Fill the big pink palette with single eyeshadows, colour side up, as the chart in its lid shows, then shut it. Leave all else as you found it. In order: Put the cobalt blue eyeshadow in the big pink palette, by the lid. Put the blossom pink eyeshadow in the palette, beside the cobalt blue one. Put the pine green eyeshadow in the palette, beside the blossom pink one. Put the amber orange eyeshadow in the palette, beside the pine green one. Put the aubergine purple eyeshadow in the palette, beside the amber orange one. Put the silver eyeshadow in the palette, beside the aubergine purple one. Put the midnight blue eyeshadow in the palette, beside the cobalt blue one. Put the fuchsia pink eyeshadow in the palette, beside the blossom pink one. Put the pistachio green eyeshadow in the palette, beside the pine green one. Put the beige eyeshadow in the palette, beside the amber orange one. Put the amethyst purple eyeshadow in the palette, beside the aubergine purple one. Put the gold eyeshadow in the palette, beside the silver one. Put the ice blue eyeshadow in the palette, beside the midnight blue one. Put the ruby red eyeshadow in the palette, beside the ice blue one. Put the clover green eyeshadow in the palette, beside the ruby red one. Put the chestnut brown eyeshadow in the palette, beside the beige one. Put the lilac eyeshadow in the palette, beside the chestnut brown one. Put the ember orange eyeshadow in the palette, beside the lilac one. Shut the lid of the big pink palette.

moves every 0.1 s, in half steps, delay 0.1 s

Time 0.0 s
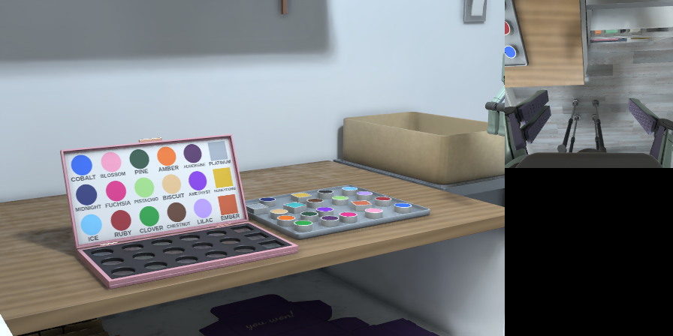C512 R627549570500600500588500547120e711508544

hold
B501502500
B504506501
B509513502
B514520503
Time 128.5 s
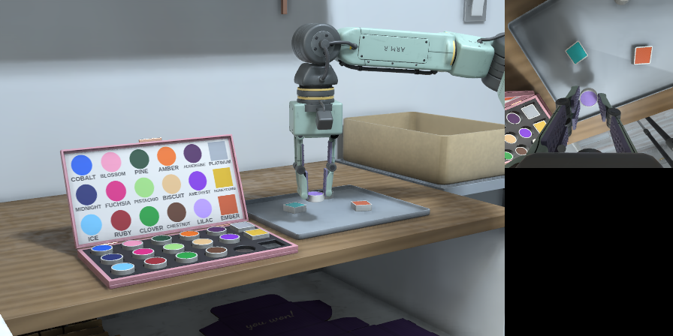C512 R525568542500600501599499515030e613516560

R431500403498476500500
R433500405498476502500
R433500407500478502500e405486488
R431502405500478500500e400484481
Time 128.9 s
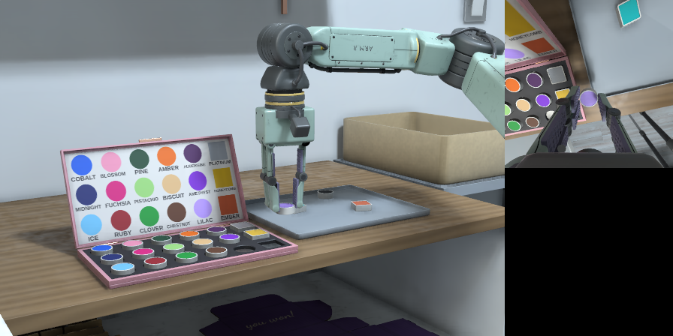C512 R511568522500600501595500531030e593514559

R434506409500476500500
R444514421498476500500
R456522438498478502500
R475524465498486502500
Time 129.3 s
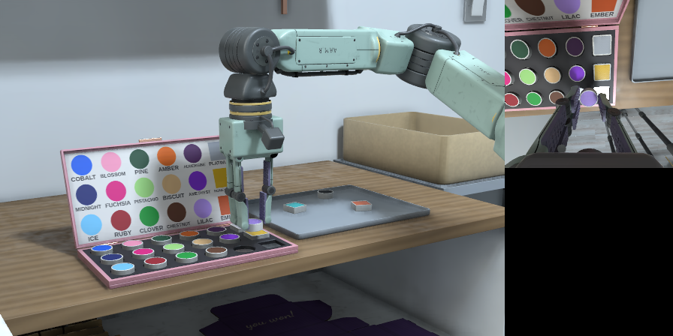C512 R499571505501600500589499546030e574514554

R490522487
R500512500
hold
hold
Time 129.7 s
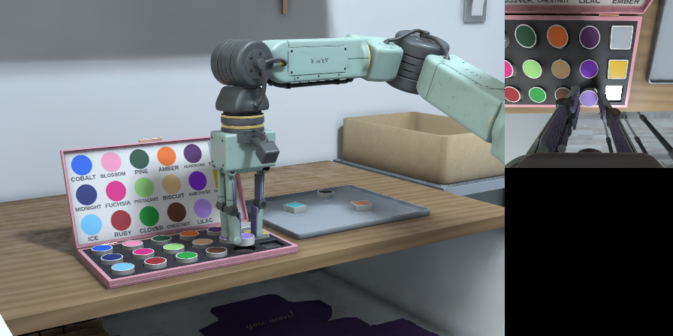C512 R498574503500600500587500549030e572515554

hold
R500508500
R500516500
R500518500
R502516500
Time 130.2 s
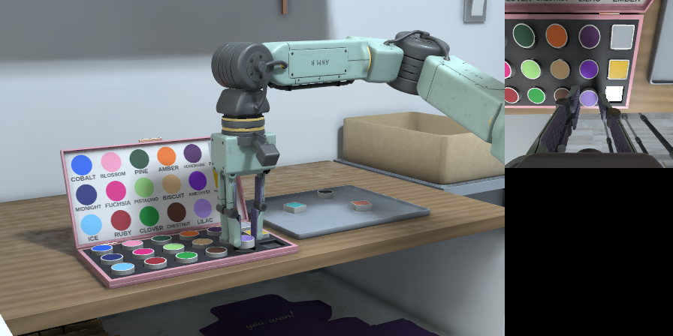C512 R498576503500600500587500549030e572516555

hold
R500504500
hold
hold
R500500500500500500504
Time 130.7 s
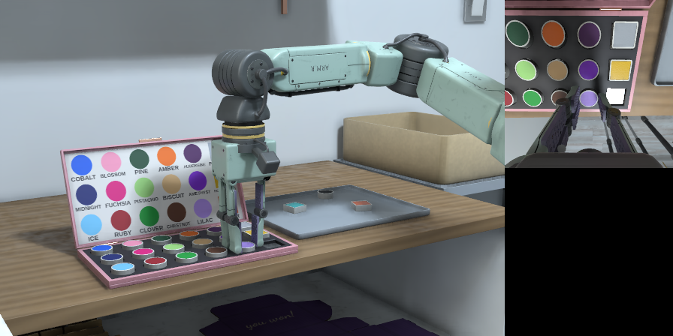C512 R498577503500600500587500549030e572517555

hold
hold
hold
hold
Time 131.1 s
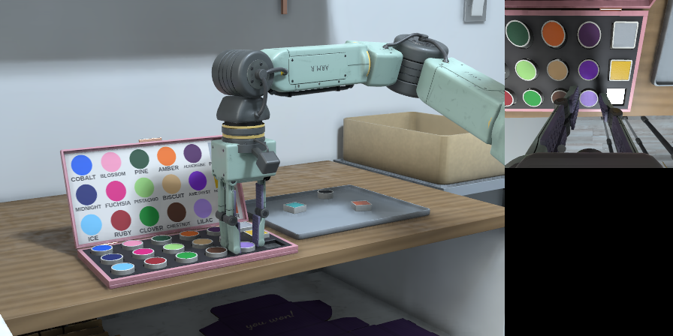C512 R498577503500600500587500549034e572517555

hold
R500484502
R505468505
R522460525500504500500
R540464549500510500504
